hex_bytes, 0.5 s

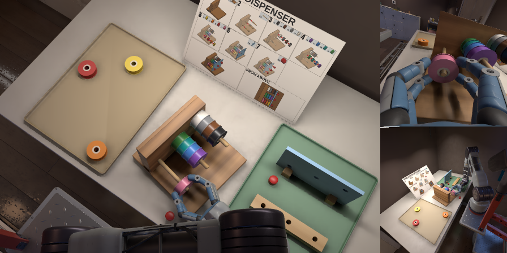R -19 1060 242, -67 13 73, 68 -28 68, 45, tips 19 -31 146, 18 30 146, -18 30 146, -18 -30 146. Base. Camera 1124, -1 93 37, 100 1 0

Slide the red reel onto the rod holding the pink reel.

80D81176680F7FA7F47A480077D801800898803800896803800761803800800800
